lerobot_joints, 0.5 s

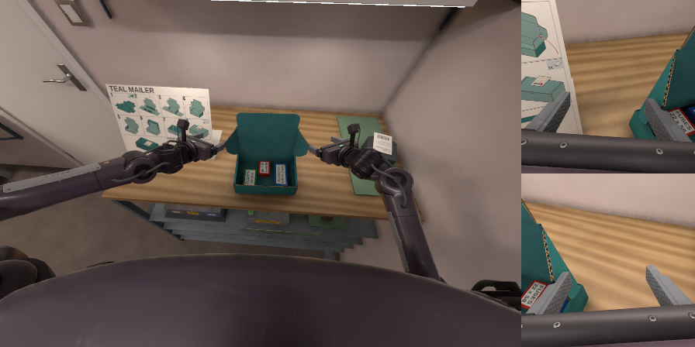R joints -2 25 1 110 -38 -32 36, 583 -203 181, 80 34 -49, 39 -92 0, 95. L joints 58 70 -90 112 1 -24 78, 580 206 181, 81 -32 -49, -37 -93 0, 95. Torso joints 875. Base. Head 3 58. Camera 120 4 692, 53 2 -85, 4 -100 0
{"right_j1.pos": -1.8, "right_j2.pos": 25.3, "right_j3.pos": 0.6, "right_j4.pos": 109.8, "right_j5.pos": -37.6, "right_j6.pos": -32.4, "right_j7.pos": 36.0, "right_grip.pos": 86, "left_j1.pos": 57.9, "left_j2.pos": 70.0, "left_j3.pos": -89.8, "left_j4.pos": 112.4, "left_j5.pos": 0.7, "left_j6.pos": -23.5, "left_j7.pos": 78.0, "left_grip.pos": 86, "t1.pos": 875.3, "forward.pos": 0.0, "left.pos": 0.0, "turn_left.pos": 0.0, "pan.pos": 2.5, "tilt.pos": 58.0}

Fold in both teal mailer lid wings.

{"right_j1.pos": -6.8, "right_j2.pos": 21.9, "right_j3.pos": -1.4, "right_j4.pos": 111.4, "right_j5.pos": -22.0, "right_j6.pos": -30.8, "right_j7.pos": 27.4, "right_grip.pos": 86, "left_j1.pos": 52.7, "left_j2.pos": 68.0, "left_j3.pos": -90.3, "left_j4.pos": 112.4, "left_j5.pos": 14.3, "left_j6.pos": -29.3, "left_j7.pos": 73.6, "left_grip.pos": 87, "t1.pos": 875.2, "forward.pos": -0.1, "left.pos": 0.0, "turn_left.pos": 0.0, "pan.pos": 2.5, "tilt.pos": 58.0}
